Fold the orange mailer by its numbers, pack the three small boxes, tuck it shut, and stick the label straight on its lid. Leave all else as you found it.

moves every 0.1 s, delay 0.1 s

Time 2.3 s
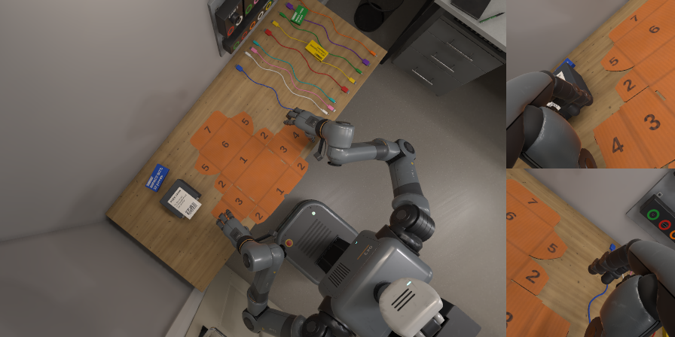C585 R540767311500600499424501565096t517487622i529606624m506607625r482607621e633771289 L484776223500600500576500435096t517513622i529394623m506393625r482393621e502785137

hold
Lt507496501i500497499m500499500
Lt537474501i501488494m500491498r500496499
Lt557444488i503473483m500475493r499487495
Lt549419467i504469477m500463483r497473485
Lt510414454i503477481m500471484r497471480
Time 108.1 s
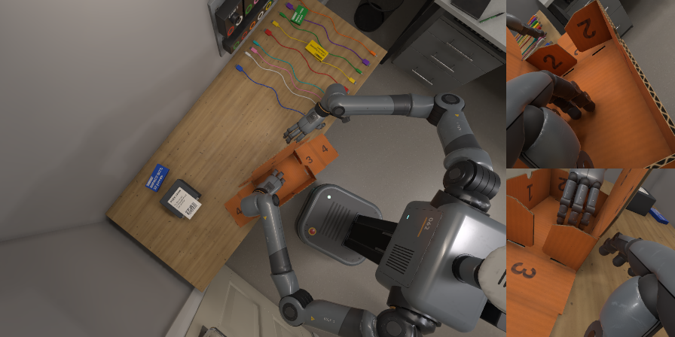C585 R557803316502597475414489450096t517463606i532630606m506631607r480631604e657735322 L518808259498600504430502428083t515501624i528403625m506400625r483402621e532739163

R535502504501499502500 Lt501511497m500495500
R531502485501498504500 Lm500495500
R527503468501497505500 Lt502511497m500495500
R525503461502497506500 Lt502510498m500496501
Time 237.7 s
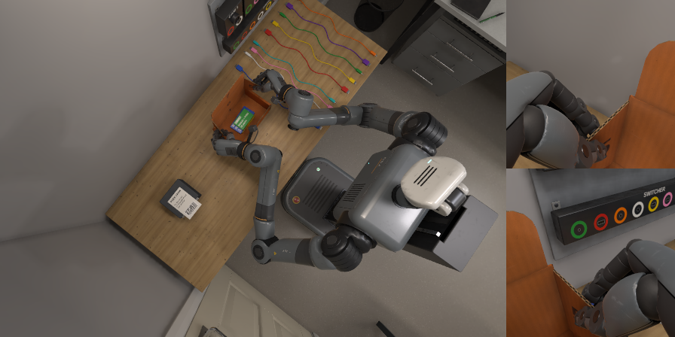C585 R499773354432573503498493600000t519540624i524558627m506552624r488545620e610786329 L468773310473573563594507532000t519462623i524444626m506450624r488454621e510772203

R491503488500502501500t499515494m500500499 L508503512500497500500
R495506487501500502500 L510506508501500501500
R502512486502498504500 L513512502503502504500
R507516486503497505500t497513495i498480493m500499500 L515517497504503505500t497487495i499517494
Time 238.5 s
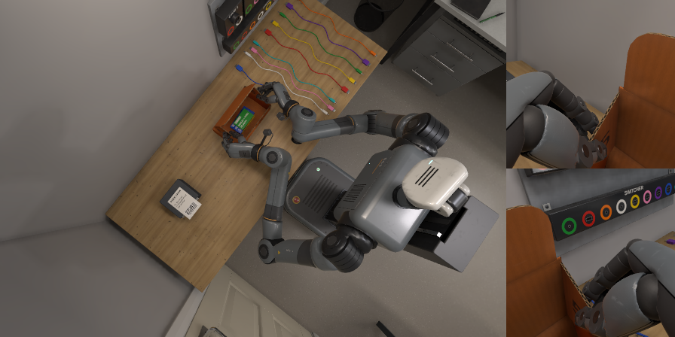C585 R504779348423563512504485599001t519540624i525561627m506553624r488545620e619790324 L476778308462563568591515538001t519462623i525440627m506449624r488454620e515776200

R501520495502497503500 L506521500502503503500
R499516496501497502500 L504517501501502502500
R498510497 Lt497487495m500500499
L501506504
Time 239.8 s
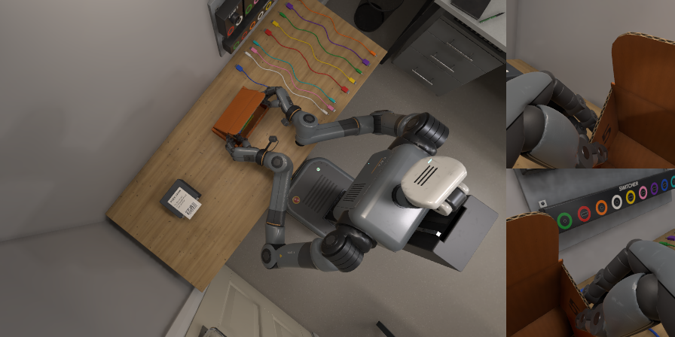C585 R505784346420558514504482598001t517537624i524558627m506551624r488545620e627791324 L479784306460559571591518536008t518465623i525435627m506446623r487452619e518777194

L505500493t498516500i501491497m500487501r498482502
Rt500517494m500499499 L510498486500501500500t499511500i501492497m500487501r499487501e502497485
L514495480499501500500t500504500r499490500e503495479
L510490476496502498500t500499500i500500499e501491478
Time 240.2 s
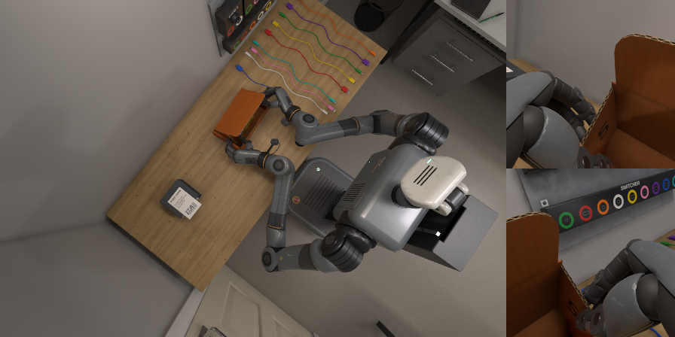C585 R505784346420558514503482598000t517537624i524557627m506550623r488545620e627791324 L482784302461559571592518535033t517478624i526426624m506432625r486435621e520776188

L502484475492503496500i500503501e496487479
L491480478488504495500t500499500r500498500e489483485
Rm500501500 L485477484486505494500i500503501e483480493
L488472494486508495500e480479501
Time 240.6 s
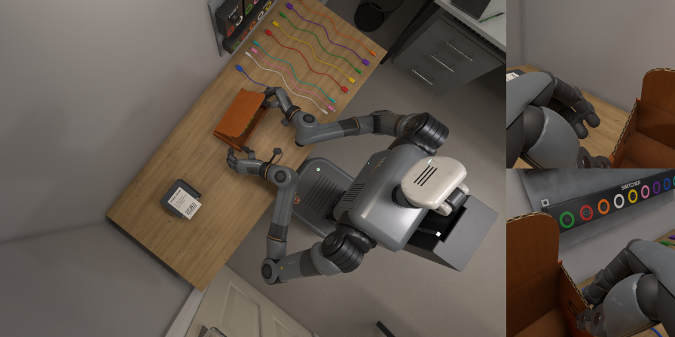C585 R505784346420558513503482598000t517537624i524557627m506551623r488545620e627791324 L482777291468570564594517528031t517477624i526429624m506430625r485430621e516769181

Ri498481493m500499499 L495469503486511497500e478479508
L499467506486513498500e477479512
L499467507487513498500e478479514
L500468508488514498500e480479516
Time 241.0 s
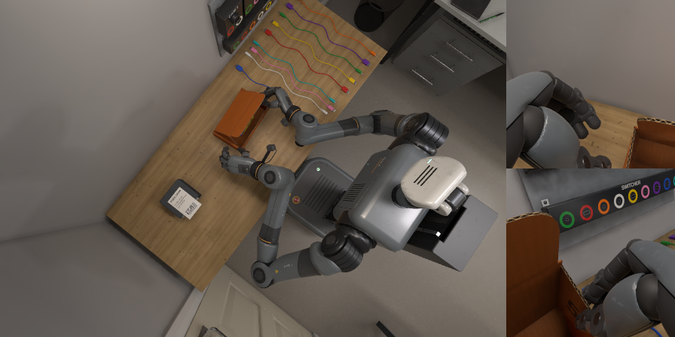C585 R505784346420558513503482598000t517537624i524557627m506551623r488545620e627791324 L480764292482583552598516508030t517477624i526430625m506430625r485430621e506760185

L501470511488514498500e481479519
L505477516488514498500
L510484523488515499500
L516492531489515500500
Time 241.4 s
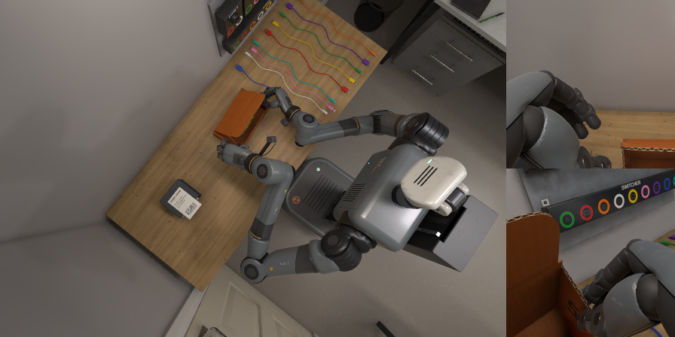C585 R505784346420558513503482598000t517537624i524557627m506551623r488545620e627791324 L482753297494592538598513484030t517477624i526430625m506430625r485430621e498752195

L519498536490515500500
L520501539491516500500
L520503537492515500500
L518510527493512500500
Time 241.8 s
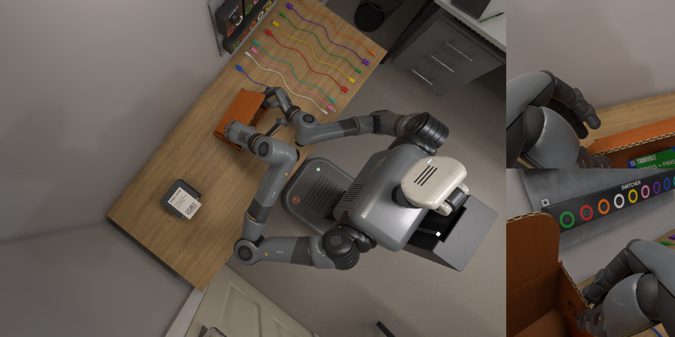C585 R505784346420558513503482598000t517537624i524557627m506551623r488545620e627791324 L490752313501597524591509460030t517477624i526430625m506430625r485430621e494748213

Rt501516494 L514516516496508500500
L507512507499504500500e500500503
hold
hold
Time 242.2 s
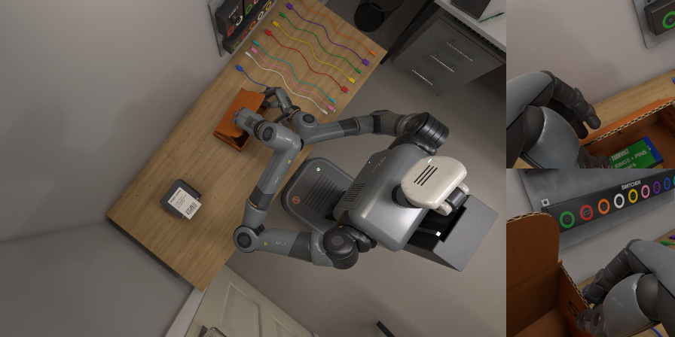C585 R505784346420558513503482598000t517537624i524557627m506550622r488545620e627791324 L495757319503598518587507450030t517477624i526430625m506430625r485430621e494748216

L500500500
Rt501512496i499485495
R500503499500498499500t500504499i500495499
R500502498t500499500i500501500m500501500r500501500
R500502497500498499500i500501500m500502500r500502500
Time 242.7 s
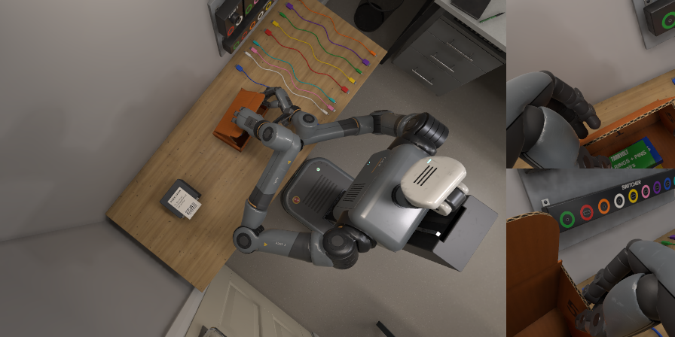C585 R505785346420558513502482598002t517536624i524558627m506550622r488545620e627791324 L495757319503598519587507450030t517477624i526430625m506430625r485430621e494748216

R500502497500498499500t499498500i500504501m500503500r500503500
R500501497500498499500t499498500i500503500m500503500r500503500
R500500497500498500500t500495500i501507500m500506501r499507500
R500500497500498500500t500491499i501507496m500512501r498518501
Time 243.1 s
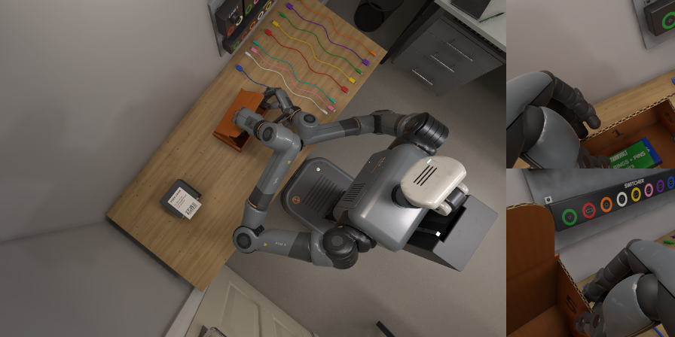C585 R505785344420559511500482598007t517534624i525561627m506554622r487549620e628791324 L495757319503598519587507450030t517477624i526430625m506430625r485430621e494748216

Rt500489500i502516495m500514502
R500500498500499500500t500493500i502515495r499510500
R502499498500498500500t500497500i501508499m500506501r499508500
R509498496i500497501 Lm500500499
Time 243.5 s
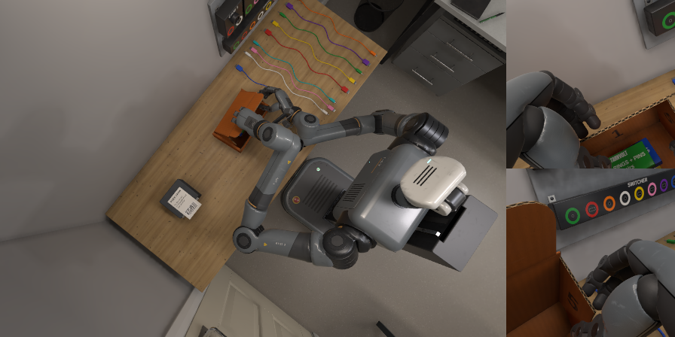C585 R505785343420559509498482598032t517524624i526576623m506568624r486565620e629791325 L495757319503598519587507450030t517477624i526430625m506430625r485429621e494748216

R518497495i499494501
R526495497500499499500
R529493502500497497500i500498501e528494507
R521491517499493492500e520489521
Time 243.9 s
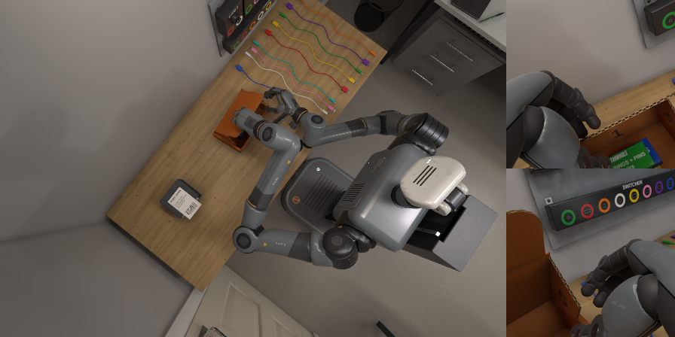C585 R514783342420560507495482598031t517523624i526571624m506570625r485571621e639790325 L495757319503598519587507450031t517477624i526430625m506430624r485429621e494748216

R509489530498488489500i500499500e508484532
R499488534497486488500
R495488531497485488500
R490489523497483491500 Lr500501501
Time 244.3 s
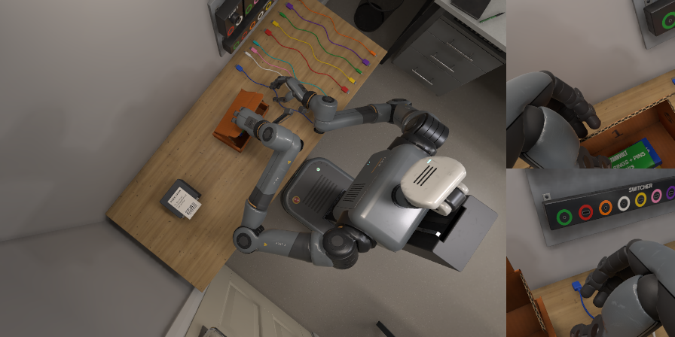C585 R517779354431572492476488596030t517523624i526570625m506570625r485571621e640782340 L495757319503598519587507450031t517477624i526430625m506430624r485429621e494748216

R485490517497483493500
R481491513496483495500
R478492510495482496500
R477492508494482497500 Lr500501499
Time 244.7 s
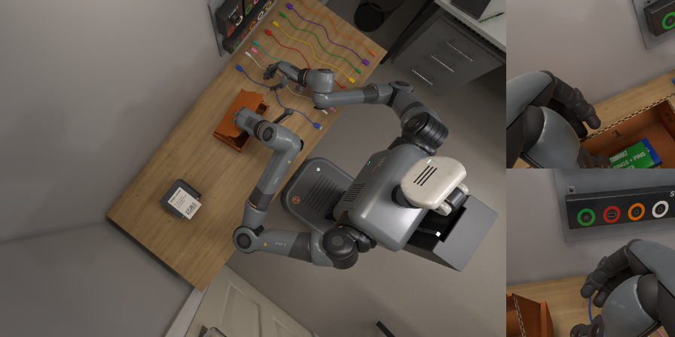C585 R512775360441577474454495589030t517523624i526570624m506570625r485571621e636776349 L495757319503598519587507450031t517477624i526430625m506430624r485429622e494748216

R477492507494482497500
R476493506495482497500
R475493505495482497500 Lr500501500
R472494500494482497500
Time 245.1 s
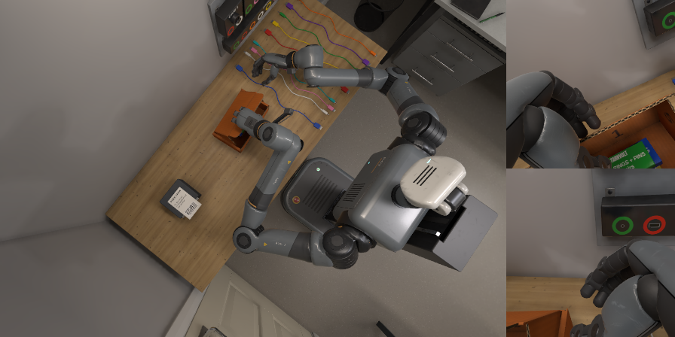C585 R501771363457576451429505570030t517523624i526570624m506570625r485571621e623764359 L495757319503598519587507450031t517477624i526430625m506430624r485430621e494748216

R469495493495483497500
R468497478496488498500
R468500464498493499500
R470503456
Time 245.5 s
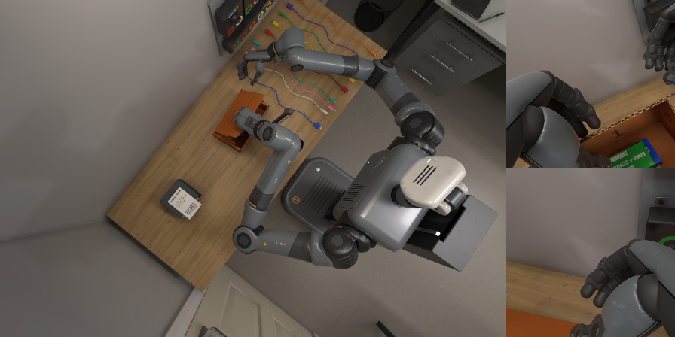C585 R490769359471573438416512553030t517523624i526570624m506570625r485571621e610759360 L495757319503598519587507450031t517477624i526430625m506430624r485430621e494748216

R475504456500500500500 L502501498
R491507467 L512509492501501502500
R506511481e509508498 L521519486502501503500
R515516488502499500500 L524523485502501504500
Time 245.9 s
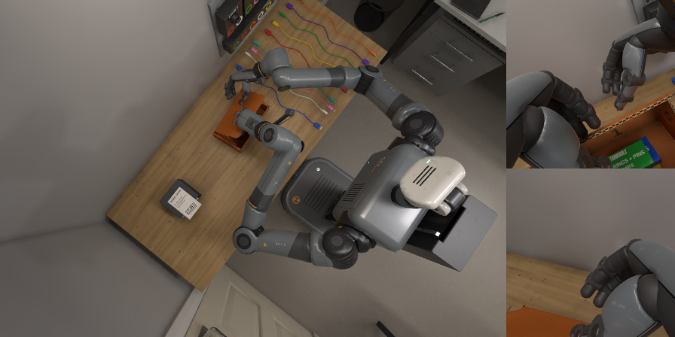C585 R480771341474573437415513551030t517523624i526570624m506570625r485571621e601762356 L497758317502598519586508450031t517477624i526430625m506430624r485430621e495749214

R517517489504499500500 L523524487502500504500m500500501
R514517491505499501500 L520526489503499504500m500501501r500501499
R509515494505498501500 L517528490503499504500
R506513496505498500500 L515528491502499504500
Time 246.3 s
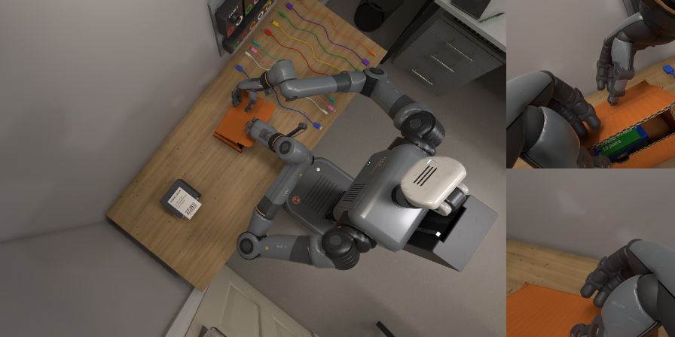C585 R487779336474577442414509551029t517524624i526570624m506570625r485571621e609766355 L507770311495597524585517451031t517477624i526430625m506429625r485430621e499757206

R504511496506498500500 L513527492502499504500e507509489
R503510497506498501500 L510526494503499504500m500502499r500499501e506508490
R502508498505499501500 L508526495502499504500e506508491
R501507498504499500500 L506522496501499503500m500503499
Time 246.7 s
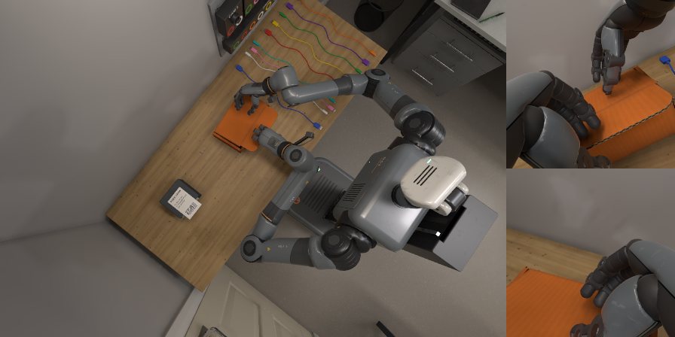C585 R489784335474581448413504549030t517524624i526570624m506570625r485571621e611767355 L512782308488595527585524453031t517477624i526430625m506429625r485430621e502761202

R500506498504498500500 L504516498501500502500
R501506498504498500500 L502509499
R501505499503499500500 L500503500
Rr500500501
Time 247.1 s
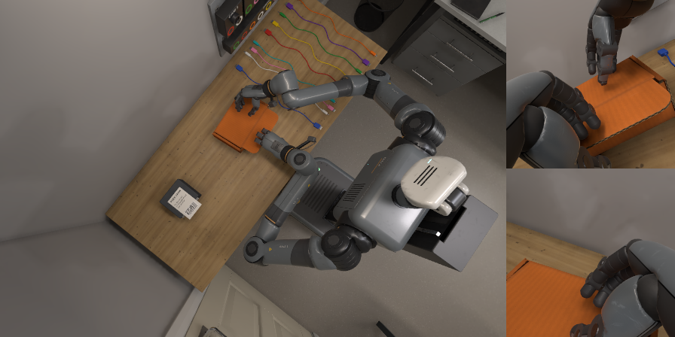C585 R489786335475585453412500547030t517524624i526570624m506570625r485570620e611767355 L514787307485595528584527453030t517477624i526430625m506431624r485430621e503763201

Lm500499500
hold
hold
hold
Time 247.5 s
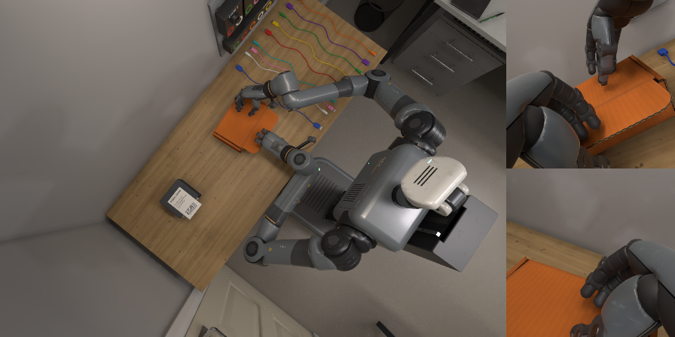C585 R489786335475585453412500547030t517524624i526570624m506570625r485570621e611767355 L514787307485595528584527453030t517477624i526430625m506430624r485430621e503763201

hold
hold
L499499501
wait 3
R500505498 L500506498
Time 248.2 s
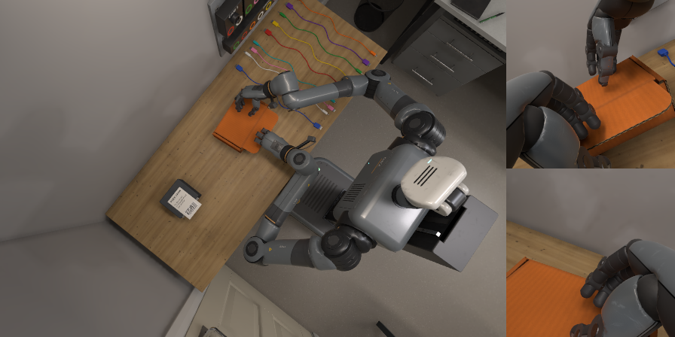C585 R489786335475585453412500547030t517524624i526570624m506570625r485570621e611767355 L514787308485595528584527453030t517477624i526430625m506430624r485430621e503763201

R500507497 L501513496
L501517496501500501500
L500518498502500502500
L499518500502500502500
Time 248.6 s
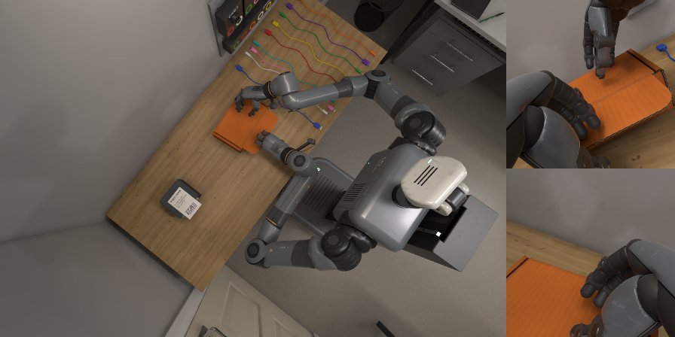C585 R489787334475585454412499547030t517524624i526570624m506570625r485570621e611768354 L514793307484594530584529454030t517477624i526430625m506430624r485430621e505764198

L498518501502499503500
R499505498 L496516502502499504500e502503501
L495513503503499504500
L494510504503499504500r500501500
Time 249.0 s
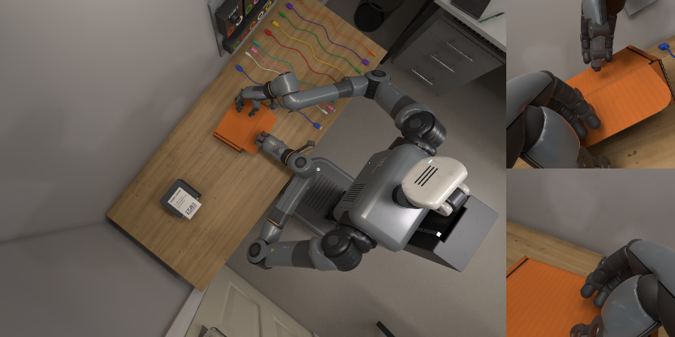C585 R489787334475585454412499547030t517524624i526570624m506570625r485570621e611768354 L513798307477591533582537456030t517477624i526430625m506431624r485430621e506766198

L494509503502499503500m500499501
L495507503
L496505502
L497504501m500497501
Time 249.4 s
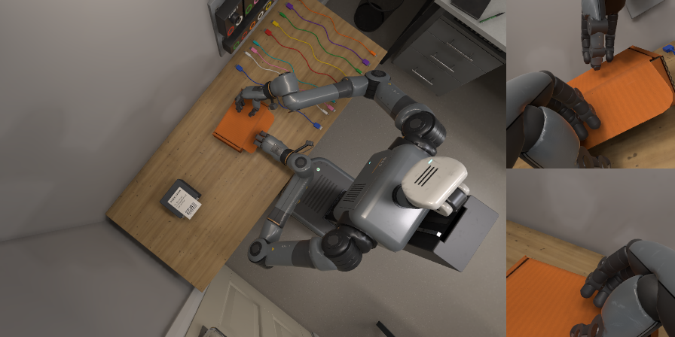C585 R489787334475585454412499547030t517524624i526570624m506570625r485570621e611768354 L511800308474590535581540457029t517477624i526430624m506432624r485431621e506767198

hold
Rr500500501
L498503501m500496501r500499500
hold
Lm500496502
R498504499 L499502500t500497500i500502500m500500501r500502500
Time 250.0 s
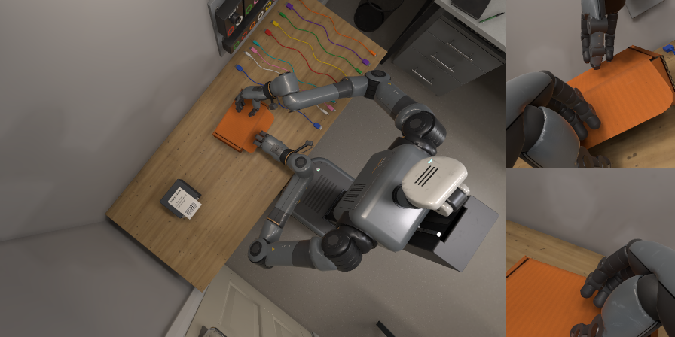C585 R489787334475585454412499547030t517524624i526570624m506570625r485570621e611768354 L511800308474590535581540458030t517477624i526430624m506431624r485430621e507767198

R492499503495501499500 L504500497t500495500i500504500m500504501r500504500
R484494508491503499500 L511497493499501497500t500495500i500504500r500504500
R473494515489504499500 L515494490498501496500t500495500i500504500m500505500r500504500
R466499519490503499500r500500499 L516491490498501497500t500496500i500504500m500505500r500504500e500499499
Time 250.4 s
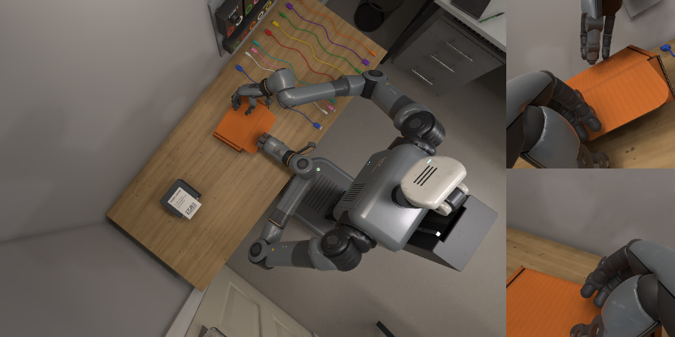C585 R482785337474580446413506550030t517524624i526570624m506570625r485570622e605766354 L516799306477591534582537456020t517471624i525434624m506436625r486434621e507767197

R462509522492502499500 L517486494498501500500t500496500i500504500m500505500r500504500e498499506
R461518523493502500500 L517481499497501502500t500496500i500504500m500505500r500504500
R467527519495502500500 L515476506497502505500t500496500i500504500m500505500r500504500
R477530514496502500500 L512474510498503507500t500496500i500505500m500505500r500504500
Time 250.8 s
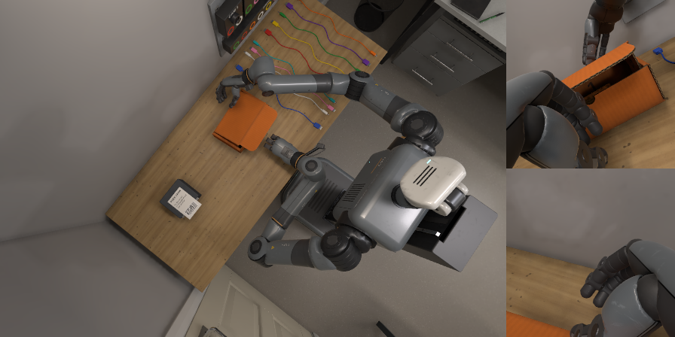C585 R468790345474575439415512551030t517524624i526570624m506570625r485570621e593762351 L522792304476592531581537454010t517467624i525439625m506442625r486439621e507768200

R489520508 L508483507t500495500i500505500m500505500r500504500
L503494502t500495500i500505500m500505500r500505500
R500500500 Lt500495500i500505500r500505500
Lm500501500r500505500
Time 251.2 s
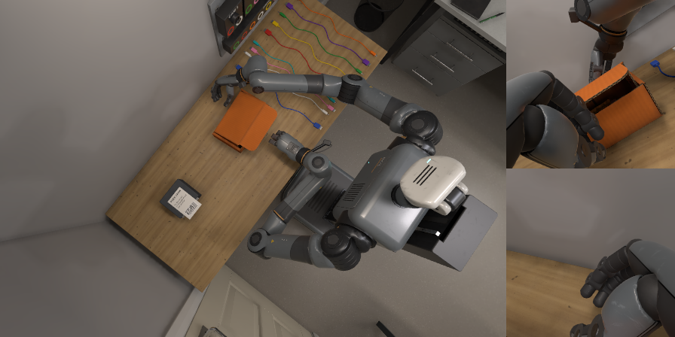C585 R464797348473573437415513552030t517524624i526570624m506570625r485570621e587760347 L524786307472591531578541452000t517461624i524445625m506448625r487445621e507768206

Lt501491497i500505498m500503498
Lt502480492i499511495m500506497
R500501501 Lt503477489i499513494m500507496
Lt502486495i499508497m500504499
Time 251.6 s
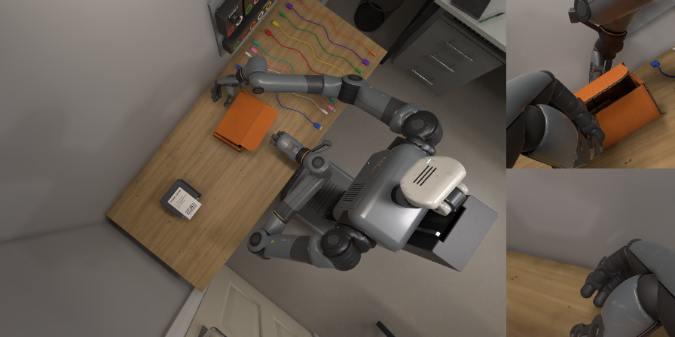C585 R464797348473573437415513552030t517524624i526570624m506570625r485570621e587760347 L524786307472591531578541452000t517456623i524447624m506450624r487448621e507768206

R499500500 Lt501496498i500503499m500501500
Lt500501500i500501500m500500501
Lm500500499
hold
R502501499 L496500503499500499500
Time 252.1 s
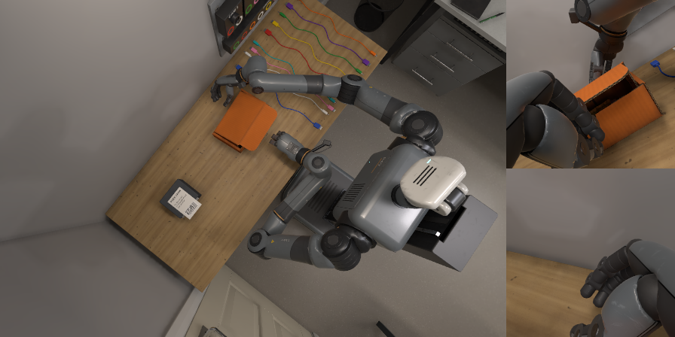C585 R463797348473573437415513552030t517524624i526570624m506570625r485570621e586760347 L524786307472591531578541452000t517458623i524447625m506449624r487448621e507768206

R505501497 L489499508497499497500
R507502495 L486499510497499496500m500501500e495494505
R508502495500499500500 L489500508
R506502496 L491502505500500501500
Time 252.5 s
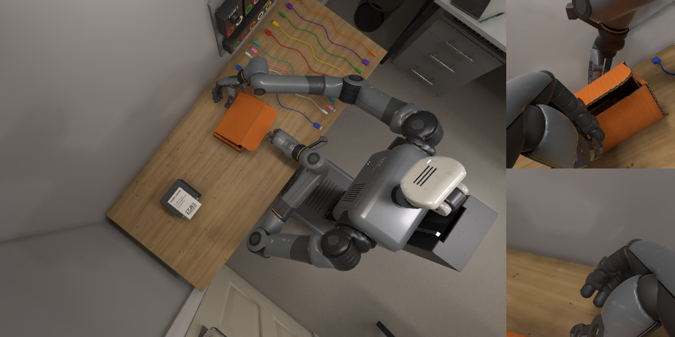C585 R465798347473573437415513552030t517524624i526570624m506570625r485570621e589762347 L520786310475593528580536451000t517458623i524447625m506449624r487448621e505766208

R503501497 L494504504501500502500
Rt499496500 L494506504503500503500
Rt499494500 L493507504504500505500
Rt499493500 L491507505504500506500i500502499m500498501
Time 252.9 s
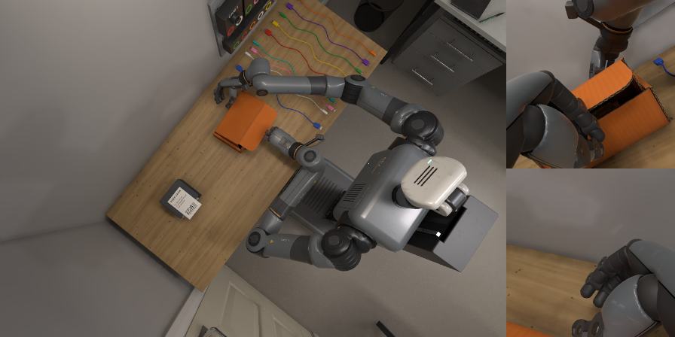C585 R467798346474573437415513551025t517529623i526570624m506570625r485570621e590762348 L518788311472591530578540452000t517459623i524447625m506452623r487448621e505766207

Rt499491501 L490507506503500506500
Rt499490501 L488507507503500506500
Rt498489501 L486505508503501505500
Rt498489501 L484503509
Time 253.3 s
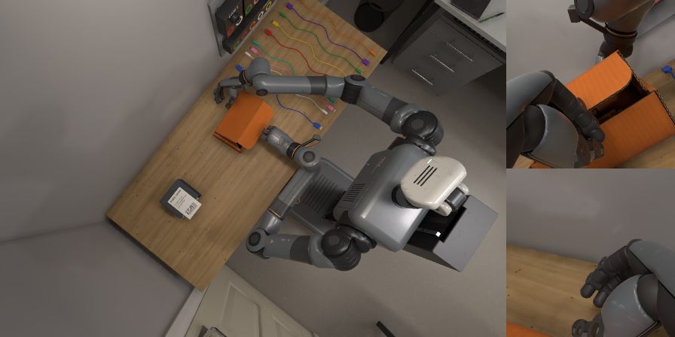C585 R466798346474573437415513551026t517527623i526570624m506570625r485570621e590762348 L513790314463586535574550455000t517459623i524447624m506452624r487448621e505766207

Rt498490501 L483500510e494493503
Rt499491501 L483499510499500499500e494493505
L485498510499500498500e496494504
L490498507
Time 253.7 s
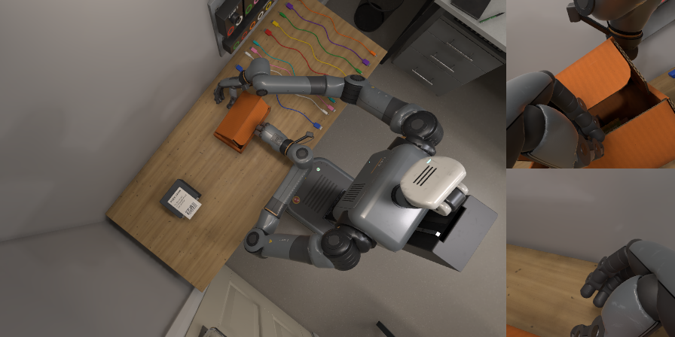C585 R466798346474573437415513551032t516522624i526570624m506570625r485570621e590762348 L506790318463586535573550454000t517459623i524447624m506451624r487448621e503764208

L496498503
hold
Rt500496500
Rt500497500
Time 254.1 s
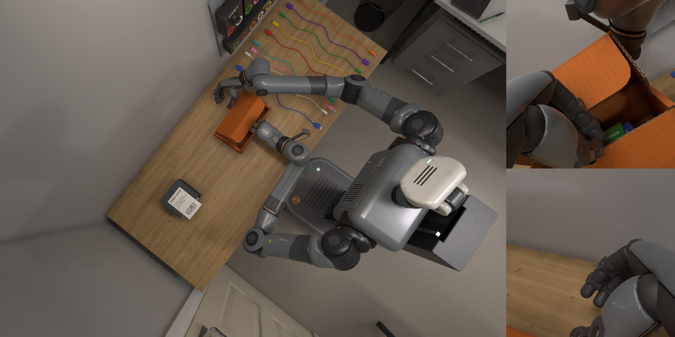C585 R467798346474573437415513551033t516521624i526570624m506570625r485570621e590762348 L505790319464586535574550455000t517459623i524447624m506451624r487448621e503763208

R503490495500501500500
R506471489500503500500t500498500
R512460485500504500500t501498500 L500500500
R521463483t501500500
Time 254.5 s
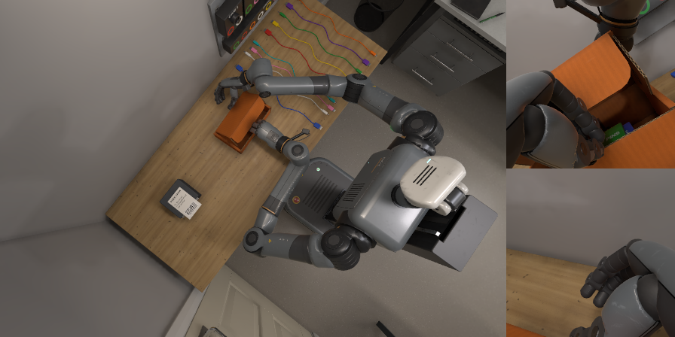C585 R469788342472573438417513554033t516520624i526570624m506570625r485570621e593763350 L505789319464586535574550454000t517459623i524447624m506450624r487448621e503763208

R525469482t500502500
R526475482t500502500e522503510
R523485484500499500500
R518497487501499499500t499496501
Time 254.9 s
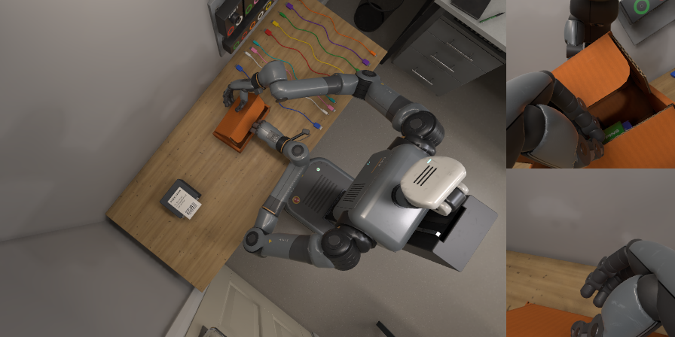C585 R480777335471573439417512555025t518528623i526570624m506570625r485570621e602765353 L505790319464586535574550454000t517459623i524447624m506451624r487448621e503764208

R513504490503499499500t498493501
R508506492504499499500
R506507494505499498500t498491501
R505506495505499497500t498492501
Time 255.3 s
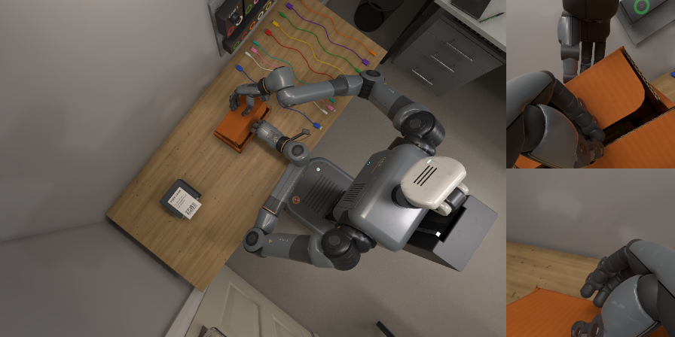C585 R484778332472577443417511555028t518526623i526570624m506570625r485570621e605766354 L505790319464586535574550454000t517459623i524447624m506451624r487448621e503764208

R504505496504499498500
Rt498493501
R501502499501499500500t498493501
Rt498492501
